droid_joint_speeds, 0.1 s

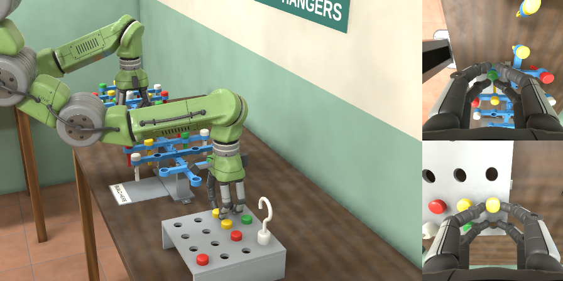R joints 17 4 38 57 138 122 30, 521 -332 909, 0 0 -100, -1 100 0, 21, tips 18 -18 146, 18 19 146, -18 13 145, -18 -13 145. L joints -11 -28 67 72 123 144 -46, 428 132 986, 0 0 -100, 100 1 0, 3, tips 18 9 147, 18 -9 147, -18 -10 147, -18 9 147. Torso joints 832. Base. Camera 76 -1335 1584, 34 84 -41, 93 -38 0

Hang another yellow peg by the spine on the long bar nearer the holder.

[0.01, -0.11, 0.36, 0.05, -0.29, 0.47, -0.29, 0.96, 0.000, 0.022, -0.010, 0.000, -0.026, -0.015, 0.000, -0.027, -0.014, 0.000, 0.027, -0.014, 0.00, -0.02, 0.01, 0.02, 0.00, 0.00, 0.00, 0.98, 0.000, 0.000, 0.000, 0.000, 0.000, 0.000, 0.000, 0.000, 0.000, 0.000, 0.000, 0.000, 0.000, 0.000, 0.000, 0.00]
